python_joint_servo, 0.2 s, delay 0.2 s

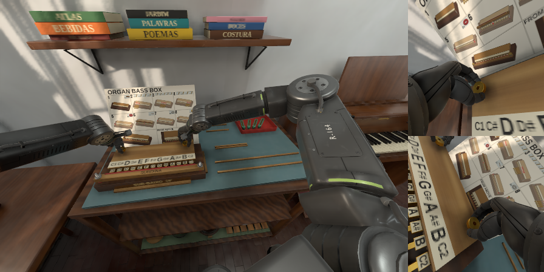R joints 111 41 -123 102 71 -41 53, 581 -144 95, -1 0 -100, 94 33 -1, 22, tips 13 23 104, 20 58 105, 5 57 105, -8 34 49, -18 33 44. L joints 105 26 -118 81 70 -53 72, 657 125 96, 0 0 -100, -100 -8 0, 21, tips 13 -23 104, 20 -57 105, 5 -56 104, -8 -34 49, -18 -34 44. Torso joints 621. Base. Head -24 40. Camera 133 -35 520, 70 -31 -65, -41 -91 0
right.servo_j([1.940, 0.714, -2.155, 1.780, 1.244, -0.717, 0.931])
right.gripper.move(0.022)
right.move_thumb(0.013, 0.023, 0.104)
right.move_index(0.020, 0.058, 0.105)
right.move_middle(0.005, 0.057, 0.105)
right.move_ring(-0.008, 0.034, 0.049)
right.move_little(-0.018, 0.033, 0.044)
left.servo_j([1.829, 0.455, -2.068, 1.419, 1.219, -0.926, 1.256])
left.gripper.move(0.021)
left.move_thumb(0.013, -0.023, 0.104)
left.move_index(0.020, -0.057, 0.105)
left.move_middle(0.005, -0.056, 0.104)
left.move_ring(-0.008, -0.034, 0.049)
left.move_little(-0.018, -0.034, 0.044)
torso.move(0.621)
base.move(0.000, 0.000, 0.000)
head.move(-0.418, 0.697)

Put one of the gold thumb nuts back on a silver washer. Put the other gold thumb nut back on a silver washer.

right.servo_j([2.072, 0.887, -2.189, 2.061, 1.242, -0.750, 0.878])
right.gripper.move(0.007)
right.move_thumb(0.014, 0.039, 0.099)
right.move_index(0.019, 0.049, 0.103)
right.move_middle(0.005, 0.050, 0.102)
right.move_ring(-0.008, 0.035, 0.048)
right.move_little(-0.018, 0.034, 0.043)
left.servo_j([1.950, 0.528, -2.118, 1.625, 1.201, -1.137, 1.587])
left.gripper.move(0.007)
left.move_thumb(0.015, -0.043, 0.097)
left.move_index(0.018, -0.046, 0.102)
left.move_middle(0.005, -0.048, 0.101)
left.move_ring(-0.009, -0.035, 0.048)
left.move_little(-0.018, -0.034, 0.043)
head.move(-0.416, 0.697)
